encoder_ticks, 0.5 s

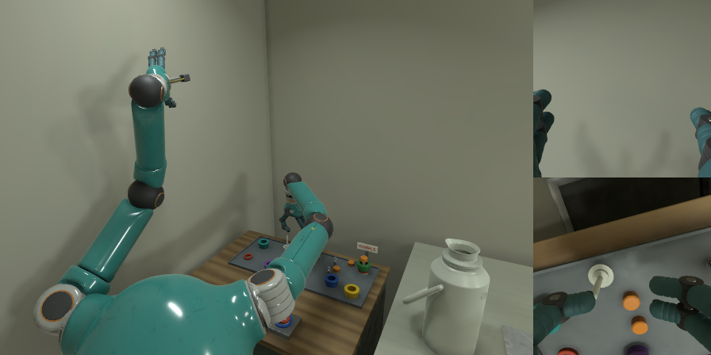R joints 116 66 -61 52 -95 102 -29, 669 -381 79, -1 0 -100, -74 -67 0, 45, tips 0 -31 130, 12 30 131, -12 31 131. L joints 164 5 1 74 156 109 -162, 462 10 730, 100 2 8, 8 -12 -99, 126, tips 0 75 145, 12 -74 147, -12 -74 147. Torso joints 248. Base. Camera -538 -198 756, 94 -6 -33, -8 -100 -5
3369,2802,1358,2644,972,3209,1714,45,0,-31,130,12,30,131,-12,31,131,3911,2108,2063,2885,3826,3285,209,126,0,75,145,12,-74,147,-12,-74,147,248,0,0,2048

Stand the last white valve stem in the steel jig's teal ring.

3368,2802,1358,2645,972,3208,1715,45,0,-31,129,12,31,131,-12,31,131,3911,2109,2064,2886,3827,3285,208,126,0,75,145,12,-74,147,-12,-74,147,248,3,4,2069
